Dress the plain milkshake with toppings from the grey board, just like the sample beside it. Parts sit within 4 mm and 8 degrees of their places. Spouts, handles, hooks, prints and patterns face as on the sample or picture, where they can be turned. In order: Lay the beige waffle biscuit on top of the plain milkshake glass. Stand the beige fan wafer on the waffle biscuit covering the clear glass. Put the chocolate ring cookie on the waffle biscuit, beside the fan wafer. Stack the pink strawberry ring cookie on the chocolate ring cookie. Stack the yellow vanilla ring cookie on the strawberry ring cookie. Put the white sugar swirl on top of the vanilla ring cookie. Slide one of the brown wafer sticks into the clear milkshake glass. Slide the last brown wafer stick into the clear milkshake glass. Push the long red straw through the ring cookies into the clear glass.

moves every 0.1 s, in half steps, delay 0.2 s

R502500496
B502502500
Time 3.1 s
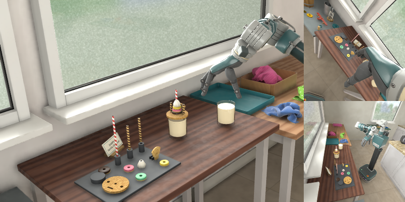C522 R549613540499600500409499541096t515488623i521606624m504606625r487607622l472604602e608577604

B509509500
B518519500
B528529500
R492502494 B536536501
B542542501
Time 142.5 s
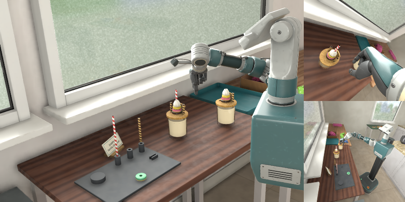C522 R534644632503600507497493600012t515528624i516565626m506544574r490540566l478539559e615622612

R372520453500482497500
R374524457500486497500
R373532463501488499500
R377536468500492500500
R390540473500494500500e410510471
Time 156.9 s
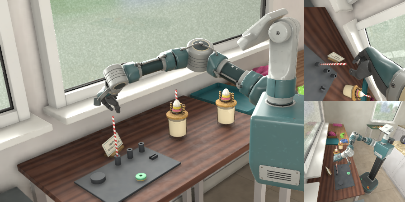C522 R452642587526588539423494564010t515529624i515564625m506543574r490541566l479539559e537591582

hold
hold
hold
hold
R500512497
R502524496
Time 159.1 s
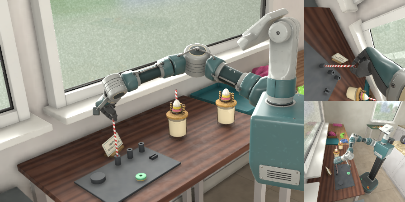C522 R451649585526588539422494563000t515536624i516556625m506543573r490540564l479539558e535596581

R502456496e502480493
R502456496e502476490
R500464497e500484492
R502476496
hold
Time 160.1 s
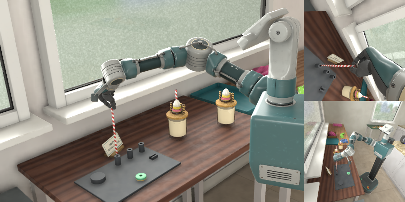C522 R451637585526588539422494563000t515536625i516556625m506543572r490540564l479539558e536590580

R518494502
R539488508
R570480518
R592474525
R611468535e594478563
R622464541e607480563
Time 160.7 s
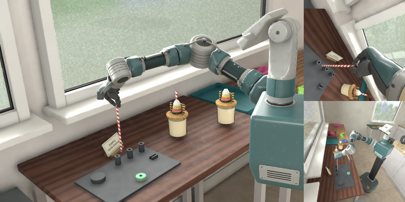C522 R460635588525588540422494563000t515536625i516556625m506543572r490540564l479539558e546587588

R626462545e616488560
R625460550e619500555
R623460554e621510548
R620458556e624520542
R618458561e621528534
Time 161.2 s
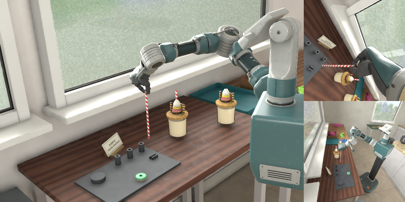C522 R487627599525588540422494563000t515536625i516556625m506543572r490540564l479539558e569584600

R617458562e620538527
R615460566e615548521
R612460569e607556515
R609462571e599562508
R609464574e586562501
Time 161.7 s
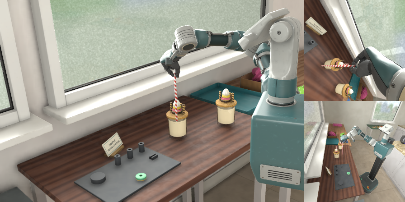C522 R518617615525588539422494563000t515536625i516556625m506543572r490540564l479539558e600592609

R607466578
R603468582
R600472588
R597474590500498497500
R594476596
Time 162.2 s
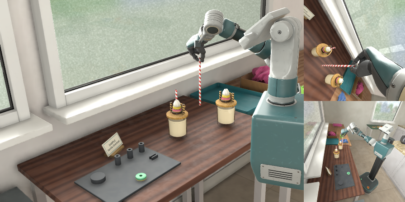C522 R545608635525588539423494563000t515536625i516556625m506543572r490540564l479539558e621608609

R589478597
R581480591
R569482578
R551484557
R535488539
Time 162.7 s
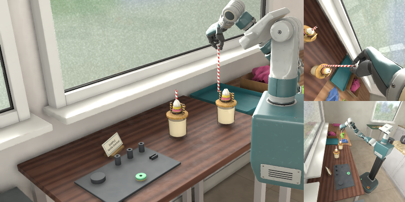C522 R568603660526589539422495562000t515536625i516556625m506543572r490540564l479539558e629618607

R521490524
R513494512
R505496503
hold
hold
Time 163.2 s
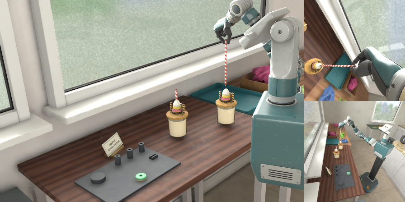C522 R577600670526588539422495562000t515536625i516556625m506543572r490540564l479539558e629618607

hold
hold
R503508497
R506518497500502500500
R506524497
R503520497
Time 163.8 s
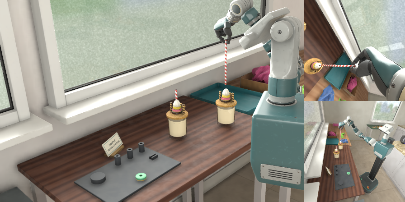C522 R577601670526588539422495562000t515536625i516556625m506543572r490540564l479539558e629618607

R500518497
R500514497
hold
hold
R502498496
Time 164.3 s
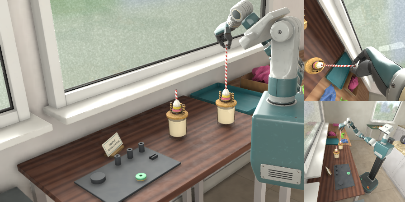C522 R578606670527588539423495563000t515536625i516556625m506543572r490540564l479539558e631621606

hold
hold
R502510496
R502520496
R502528496
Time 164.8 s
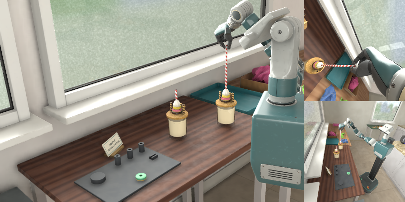C522 R578607670527588539423495563000t515536625i516556625m506543572r490540564l479539558e631622606

R500530497
R500530497
R502530496
R502528496
R502528496e506524495
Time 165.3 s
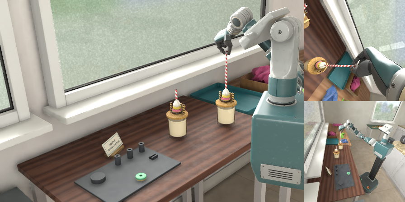C522 R578614670527588539423495563000t515536625i516556625m506543572r490540564l479539558e634626605

R500526497
R500524497
R502522496
R502516496
hold
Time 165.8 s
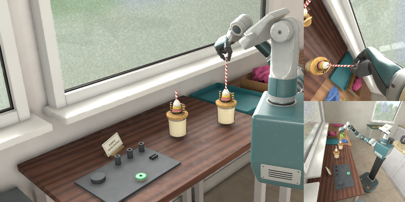C522 R578621670527588539423495563000t515536625i516556625m506543572r490540564l479539558e636630603

hold
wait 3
R500514497
R500530497501500501500
R503546497
R503552497
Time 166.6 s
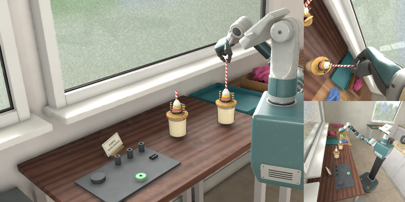C522 R578623670527588539423495563000t515536625i516556625m506543572r490540564l479539558e637632603

R502556496
R499558496503500500500e518530481
R500554497e514532482
R500550497e512530484
R500540497
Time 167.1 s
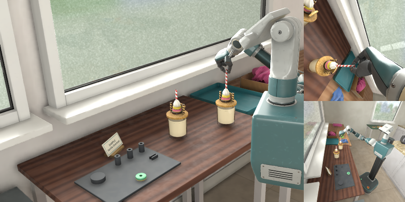C522 R578637670526588540423494563000t515536625i516556625m506543572r490540564l479539558e642638599

R500530497
R500518497
R500512497
hold
hold
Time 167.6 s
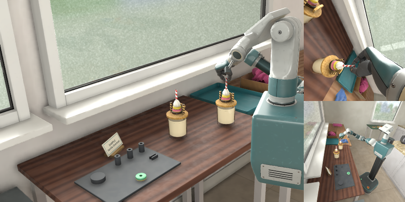C522 R578647670526588541423494563000t515536625i516556625m506543572r490540564l479539558e644643596

hold
Rt500501500i500499500
Rt500501500i500499500
Rt500499500i500501500
Rt500498500i500502500
Rt500497500i500503500
R500496497t500497500i499504500
R500484497501500501500t500495500i499506500m500500501r500500501l500500501
R502468496
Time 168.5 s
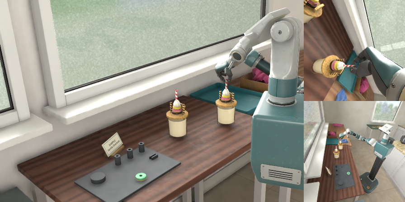C522 R578647670526588541423494563002t515534625i516559626m506543572r490540564l479539558e644643596

R506450489m500500502r500500502
R514440480
R531436456e497506500
R546442437e506522489
R552458426e511530482
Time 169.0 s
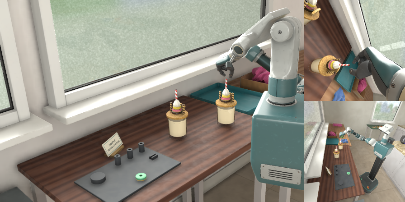C522 R579639669525588541423493563009t515530625i515563626m506543574r490540566l478539559e643641597

R548476430e514530480
R536490444e512528481
R524498457
R513500472
R508500482
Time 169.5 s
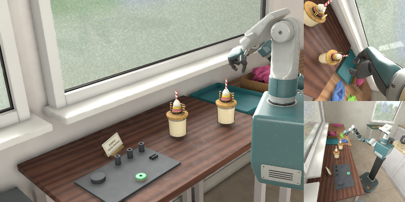C522 R590630653525587541423492563009t515530625i515564626m506543574r490540566l478539559e646647593

Re510496493
hold
hold
hold
hold
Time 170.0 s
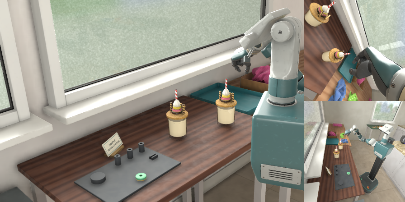C522 R592630650526588541423493563009t515530625i515564626m506543574r490540566l478539559e648648591

hold
hold
hold
hold
hold
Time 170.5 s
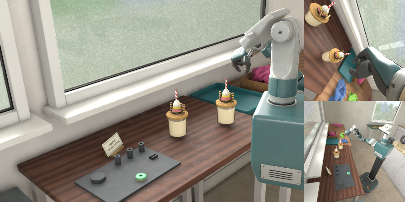C522 R592630650526588541423493563009t515530625i515564626m506543574r490540566l478539559e648648591

hold
hold
hold
hold
hold
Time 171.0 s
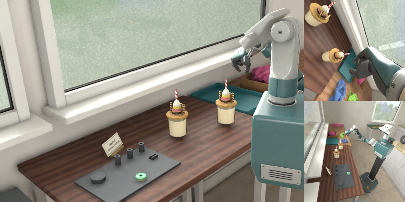C522 R592630650526588541423493563009t515530625i515564626m506543574r490540566l478539559e648648591

done
